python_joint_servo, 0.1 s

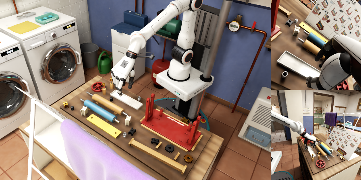R joints 6 -7 124 13 34 -43, 565 7 85, 0 0 -100, 98 20 0, 37, tips 21 26 176, 21 107 178, 9 62 106, -14 57 94, -31 56 85. Torso joints 385. Base. Camera 1182 786 909, -51 -57 -64, -76 65 2
arm.servo_j([0.107, -0.114, 2.162, 0.234, 0.585, -0.742])
arm.gripper.move(0.037)
arm.move_thumb(0.021, 0.026, 0.176)
arm.move_index(0.021, 0.107, 0.178)
arm.move_middle(0.009, 0.062, 0.106)
arm.move_ring(-0.014, 0.057, 0.094)
arm.move_little(-0.031, 0.056, 0.085)
torso.move(0.385)
base.move(0.000, 0.000, 0.000)

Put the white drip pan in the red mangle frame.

arm.servo_j([0.087, -0.097, 2.169, 0.269, 0.550, -0.746])
arm.gripper.move(0.038)
arm.move_little(-0.030, 0.056, 0.085)
